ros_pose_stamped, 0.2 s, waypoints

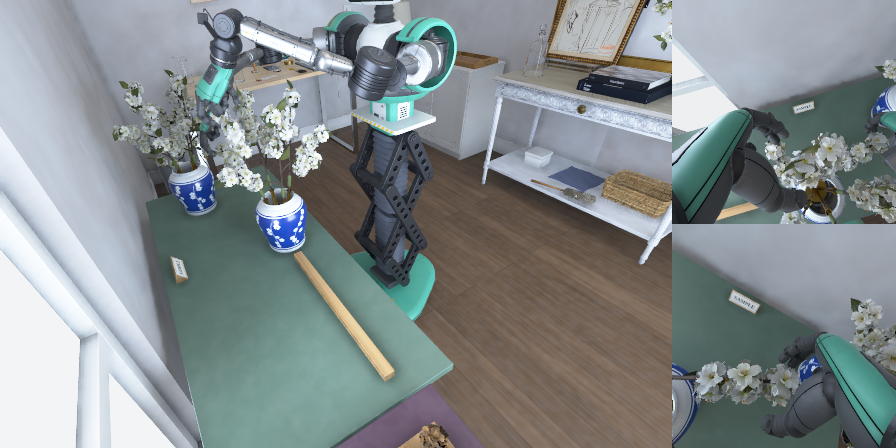R 574 -149 1122, -25 5 -97, 95 -20 -26, 69, tips 15 5 124, 24 88 126, 6 88 125, -10 40 65, -22 40 59. L 588 73 1307, -29 -42 -86, -94 -7 34, 68, tips 15 -5 125, 24 -88 125, 6 -88 125, -10 -40 67, -21 -39 60. Base. Camera 786 1019 1591, -37 -71 -60, -85 52 -9
right_pose: {position: {x: 0.5737, y: -0.1486, z: 1.1215}, orientation: {x: -0.769, y: -0.625, z: 0.082, w: 0.101}}
right_gripper: {position: 0.0685}
right_thumb: {thumb_x: 0.0146, thumb_y: 0.0047, thumb_z: 0.1243}
right_index: {index_x: 0.0240, index_y: 0.0882, index_z: 0.1258}
right_middle: {middle_x: 0.0064, middle_y: 0.0881, middle_z: 0.1253}
right_ring: {ring_x: -0.0096, ring_y: 0.0402, ring_z: 0.0650}
right_little: {little_x: -0.0218, little_y: 0.0399, little_z: 0.0586}
left_pose: {position: {x: 0.5880, y: 0.0732, z: 1.3069}, orientation: {x: 0.730, y: -0.632, z: 0.029, w: 0.260}}
left_gripper: {position: 0.0681}
left_thumb: {thumb_x: 0.0150, thumb_y: -0.0053, thumb_z: 0.1246}
left_index: {index_x: 0.0238, index_y: -0.0883, index_z: 0.1254}
left_middle: {middle_x: 0.0064, middle_y: -0.0885, middle_z: 0.1252}
left_ring: {ring_x: -0.0098, ring_y: -0.0401, ring_z: 0.0666}
left_little: {little_x: -0.0215, little_y: -0.0388, little_z: 0.0600}
base: {forward: 0.0000, left: 0.0000, turn_left: 0.000}

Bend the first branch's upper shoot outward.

right_pose: {position: {x: 0.5710, y: -0.1540, z: 1.1181}, orientation: {x: -0.769, y: -0.625, z: 0.082, w: 0.101}}
right_gripper: {position: 0.0686}
right_thumb: {thumb_x: 0.0147, thumb_y: 0.0042, thumb_z: 0.1243}
right_index: {index_x: 0.0240, index_y: 0.0885, index_z: 0.1258}
right_middle: {middle_x: 0.0064, middle_y: 0.0883, middle_z: 0.1253}
right_ring: {ring_x: -0.0096, ring_y: 0.0402, ring_z: 0.0652}
right_little: {little_x: -0.0216, little_y: 0.0399, little_z: 0.0589}
left_pose: {position: {x: 0.5879, y: 0.0733, z: 1.3069}, orientation: {x: 0.730, y: -0.632, z: 0.029, w: 0.260}}
left_gripper: {position: 0.0679}
left_thumb: {thumb_x: 0.0150, thumb_y: -0.0049, thumb_z: 0.1246}
left_index: {index_x: 0.0239, index_y: -0.0878, index_z: 0.1254}
left_middle: {middle_x: 0.0064, middle_y: -0.0885, middle_z: 0.1249}
left_ring: {ring_x: -0.0098, ring_y: -0.0410, ring_z: 0.0661}
left_little: {little_x: -0.0217, little_y: -0.0390, little_z: 0.0594}
base: {forward: -0.0001, left: -0.0001, turn_left: 0.000}
